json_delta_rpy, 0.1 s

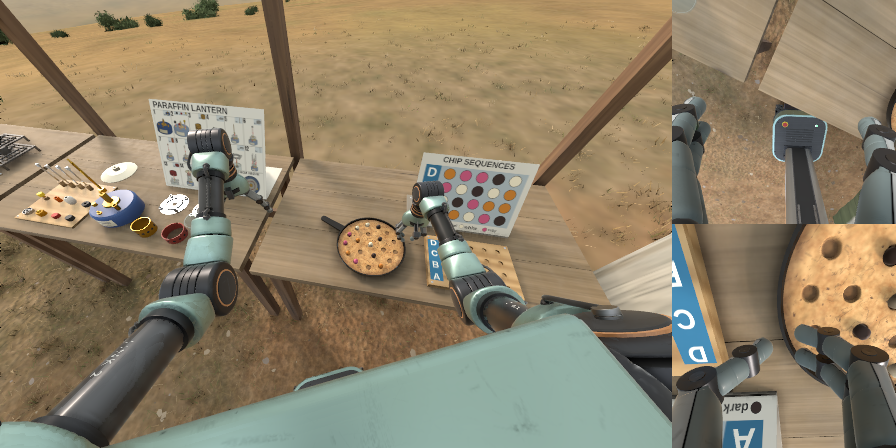R 531 -397 86, 0 0 -100, 41 91 0, 18, tips 0 -18 145, 12 17 147, -12 17 147. L 628 150 267, 0 0 -100, 0 -100 0, 126, tips 0 75 145, 12 -74 147, -12 -74 147. Base. Camera 128 -19 793, 59 -14 -79, -23 -97 0

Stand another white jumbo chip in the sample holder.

{"right": {"position": {"x": 5.7, "y": 22.6, "z": -1.3}}}
